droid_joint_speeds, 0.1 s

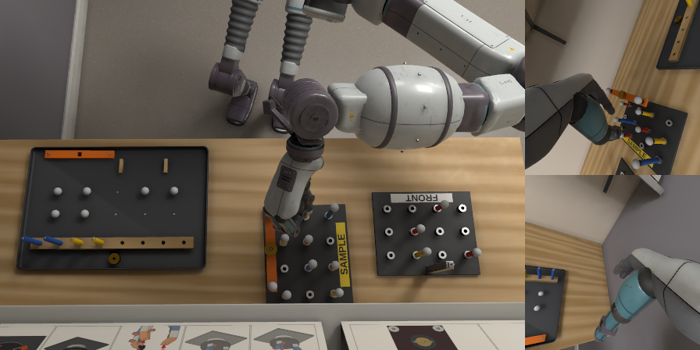R joints 120 64 -43 99 -112 103 -146, 735 -474 316, 0 0 -100, 98 -20 0, 119, tips 21 -14 152, 30 130 154, 6 130 155. L joints 148 62 -90 129 66 -91 43, 661 260 206, 13 39 -91, -97 25 -3, 15, tips 21 -33 153, 23 -83 155, 9 -54 93. Torso joints 282. Camera 854 236 1154, -26 -7 -96, -29 96 0

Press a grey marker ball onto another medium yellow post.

[0.00, 0.00, 0.00, 0.00, 0.00, 0.00, 0.00, 0.00, 0.000, 0.000, 0.000, 0.000, 0.000, 0.000, 0.000, 0.000, 0.000, 0.00, -0.52, -0.03, -0.06, -0.04, -0.09, 0.37, 0.87, 0.000, 0.000, 0.000, 0.000, 0.000, 0.000, 0.000, 0.000, 0.000, 0.000]
